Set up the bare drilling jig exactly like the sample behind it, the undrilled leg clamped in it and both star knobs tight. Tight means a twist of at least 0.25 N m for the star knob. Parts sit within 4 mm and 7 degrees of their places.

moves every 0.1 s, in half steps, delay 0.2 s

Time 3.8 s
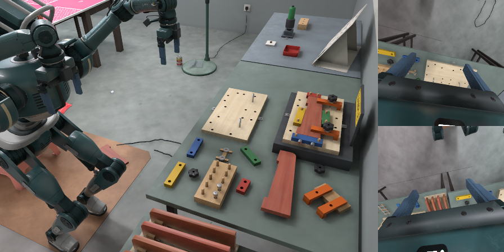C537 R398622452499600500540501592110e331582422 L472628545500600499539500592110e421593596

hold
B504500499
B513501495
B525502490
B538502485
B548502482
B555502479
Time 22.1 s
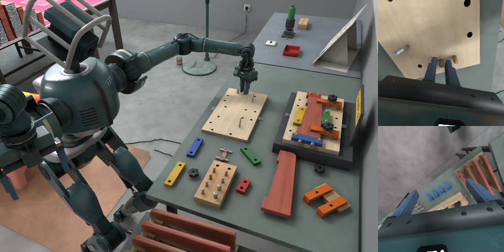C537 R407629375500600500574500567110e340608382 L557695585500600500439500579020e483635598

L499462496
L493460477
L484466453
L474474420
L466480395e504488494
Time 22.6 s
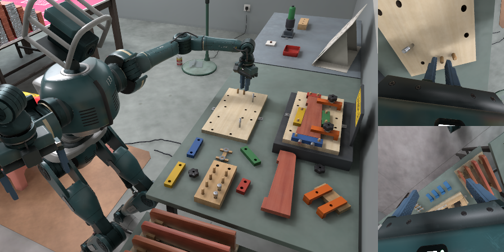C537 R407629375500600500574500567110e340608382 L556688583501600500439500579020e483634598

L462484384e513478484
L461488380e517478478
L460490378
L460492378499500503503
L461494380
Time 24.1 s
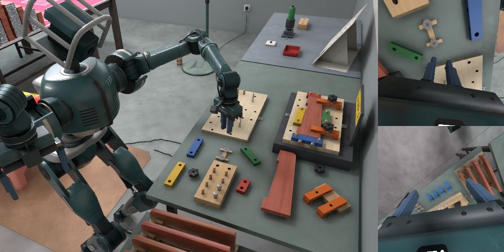C537 R407629375500600500574500567110e340608382 L526680488500600501439499579023e501618558

L466506395e495500403
L470510411
L474512426
L482516447
L488518464
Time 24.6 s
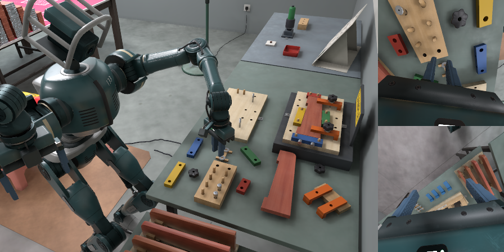C537 R407629375500600500574500567110e340608382 L516682458500600500440500580023e501617531

L495514482
L500504494
L500500500
hold
hold
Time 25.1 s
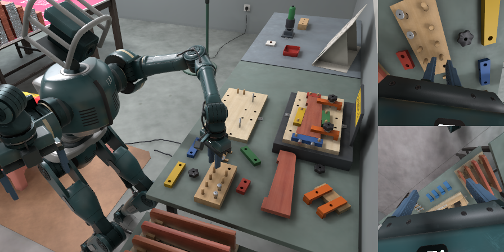C537 R407629375500600500574500567110e340608382 L513685449500600500440500580023e499620522

hold
L501508502
L501518502
L501522502
L501520502
L500524500
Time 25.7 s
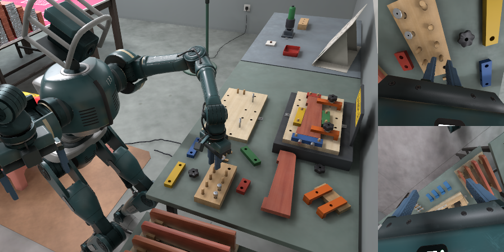C537 R407629375500600500574500567110e340608382 L513688450500600500440500580023e500620522

L500526500500500500477
L500518500
hold
hold
L500496500
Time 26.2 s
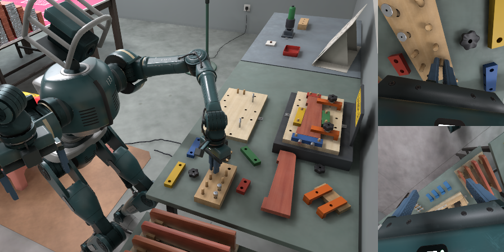C537 R407629375500600500574500567110e340608382 L513693450500600500440500580010e500623522

L500480500
L501464504
L505462524
L508468550
L514474582e509478580
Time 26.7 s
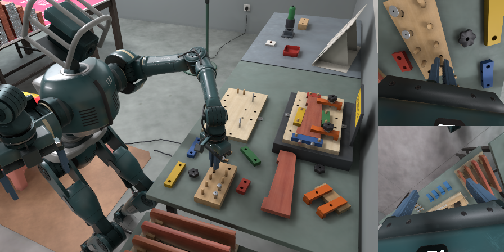C537 R407629375500600500574500567110e340608382 L513688451500600500440500580009e500622523

L519482606e507480602
L521488618
L522492620
L522494620
L522496620
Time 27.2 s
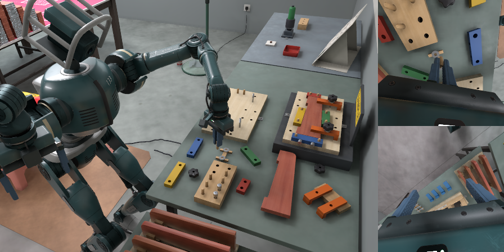C537 R407629375500600500574500567110e340608382 L518682477500600499440501580009e502617546

L521498623
L522500620e467520598
L522502620e460522592
L522502620
L522504620
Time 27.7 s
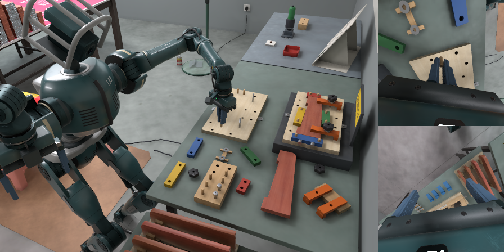C537 R407629375500600500574500567110e340608382 L524682510500600499440501580009e496621576

L522506620
L520508614
L519510606
L517512590
L514514572
